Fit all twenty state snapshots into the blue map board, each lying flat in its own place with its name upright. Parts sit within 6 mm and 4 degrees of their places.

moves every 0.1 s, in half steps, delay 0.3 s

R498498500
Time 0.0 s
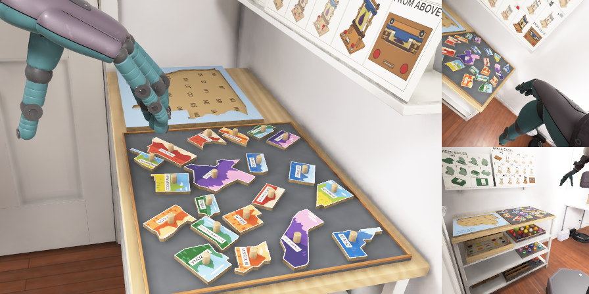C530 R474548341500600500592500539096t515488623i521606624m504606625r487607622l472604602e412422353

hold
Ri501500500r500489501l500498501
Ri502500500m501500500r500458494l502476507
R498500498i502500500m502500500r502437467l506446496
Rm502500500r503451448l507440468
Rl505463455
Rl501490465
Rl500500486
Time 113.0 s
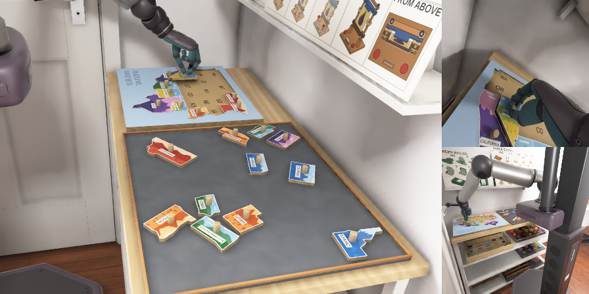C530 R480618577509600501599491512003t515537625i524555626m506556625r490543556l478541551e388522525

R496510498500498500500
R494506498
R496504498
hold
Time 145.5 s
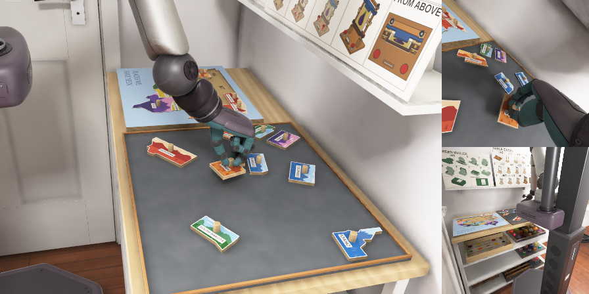C530 R512613440505600502591495540000t515540623i523554624m506555625r490542558l478541552e455482435

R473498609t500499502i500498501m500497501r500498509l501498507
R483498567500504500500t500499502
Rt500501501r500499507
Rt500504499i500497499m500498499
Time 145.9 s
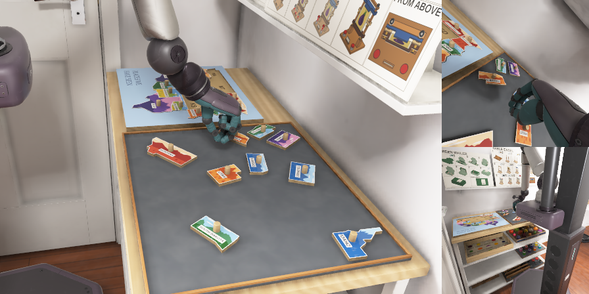C530 R507614460505600502593495536000t515543623i523553625m506553624r490542557l478541552e453480450

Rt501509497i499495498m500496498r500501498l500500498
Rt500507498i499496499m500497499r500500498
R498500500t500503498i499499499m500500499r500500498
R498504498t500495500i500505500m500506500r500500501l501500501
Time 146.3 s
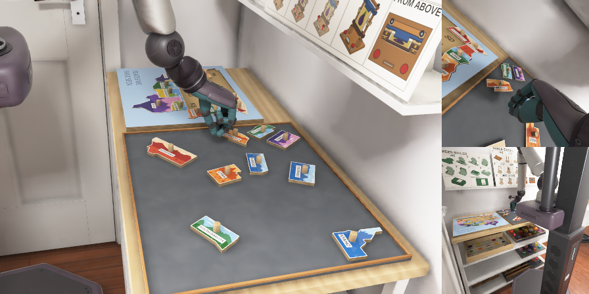C530 R506614466505600502594495535000t515542624i524551625m506551625r490540566l479539559e451480457

R500506496t500489500i501511500m500512500r500500502l500500502
R502508490500498500500t500488501i501512501m500512501
R505506474500494500500i500508500m500508500l500500501
R508506458500490500500m500503500
R513502433500484500500t500498500
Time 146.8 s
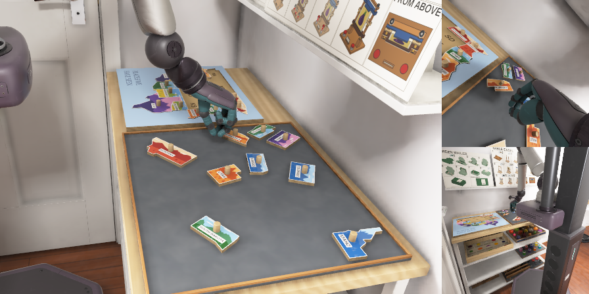C530 R506614466505600502594495535003t515538624i524556625m506557625r490540565l479539558e452481457

R518500417500480500500
R520500409500478500500
R520500413500480500500
R514502427502482500500
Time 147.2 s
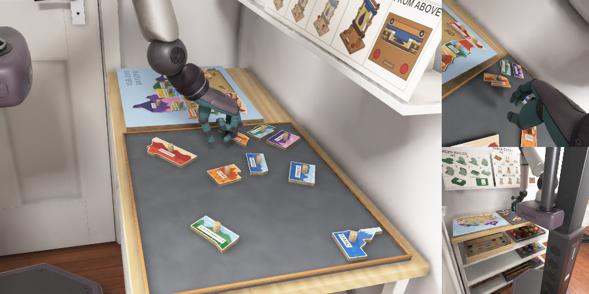C530 R508615458505600502591495541019t515530625i524564625m506564625r490540566l479539559e455482445

R511504443502486500500
R506508462500490500500
R505510476500494500500
R501508486
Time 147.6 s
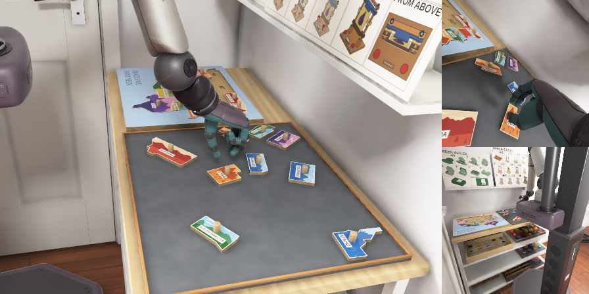C530 R511616443504600503585495552020t515529625i524564625m506564625r490540566l479539559e456484430

hold
R498500498
hold
hold
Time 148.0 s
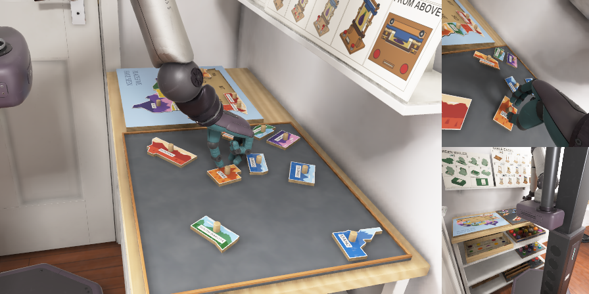C530 R512617439504600503583495555020t515529625i524564625m506564625r490540566l479539559e458486428

hold
hold
R498498498
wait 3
R500510500t500506500i500496500m500495500
R498520500
R498524500t500506500i500496500m500495500
R498520500t500505500i500496500m500495500
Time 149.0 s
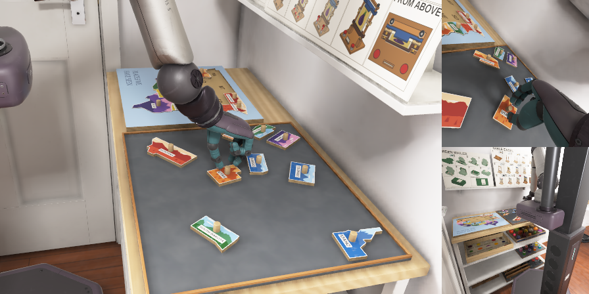C530 R512617439504600503583495555019t515529625i524564625m506564625r490540566l479539559e458486428

Rt500505500i500496500m500495500
Rt500503500i500495500m500495500
R498500500t500504498i499499499m500499499
Rt501508497i499498499m500498498r500500498l500500498
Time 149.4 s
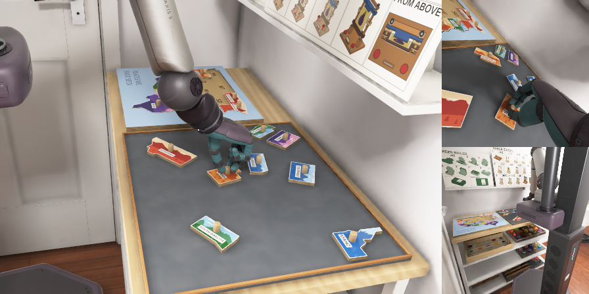C530 R512621439504600503584495555007t515536625i524559625m506558626r490540566l479539559e460489428

Rt501511496i499497498m500497497r500500497l501500497
R498498500m500496498r500500497
R498486500i499495498m500495498r500500497l501501497
R498474500r500500497
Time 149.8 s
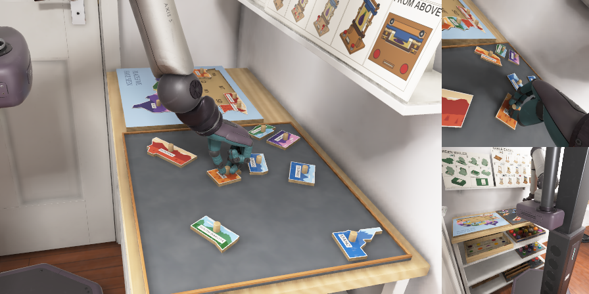C530 R512622439504600503583495555004t515538624i524558625m506557625r490540564l479539557e460489428

R498462504l500500498
R496462510r500501497l500500498
R493468528
R486478547500502500500r500501497l500501498
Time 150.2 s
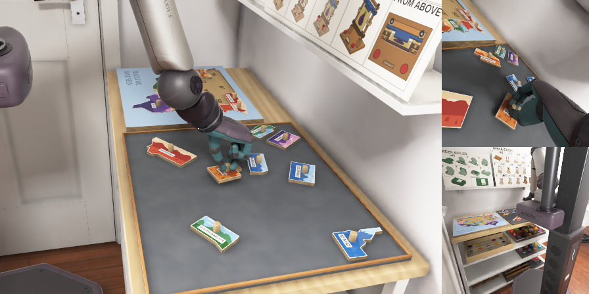C530 R512618439504600503583495555004t515538624i524558625m507556625r490540561l479540554e458486428

R482486573500504500500
R477494593500506500500e492486575
R471498612500508500500r500501499l500501499e493490594
R468500622498508500500
